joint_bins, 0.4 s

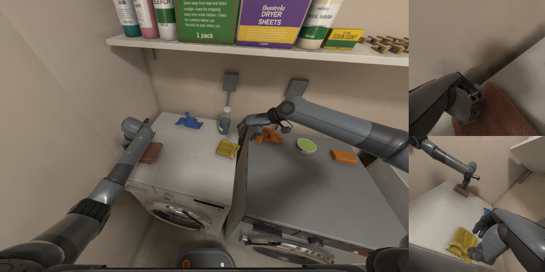R joints 50 77 -52 109 107 -48 -30, 570 -197 1025, 2 11 -99, 45 89 11, 31, tips 17 23 124, 26 71 125, 6 71 124, -15 71 121. L joints 26 25 -14 76 3 -92 87, 619 373 871, 0 -18 -98, -27 -95 18, 4, tips 18 -41 119, 25 -60 123, 6 -65 123, -14 -65 121. Torso joints 722. Base. Head 0 46. Camera 130 -1 1478, 70 0 -72, 0 -100 0

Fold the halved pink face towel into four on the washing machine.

128 128 128 128 128 128 128 84 128 128 128 128 128 128 128 128 128 128 128 128 128 127 127 130 127 126 129 0 129 126 128 128 131 127 128 131 128 128 132 128 128 128 128 128 128 128
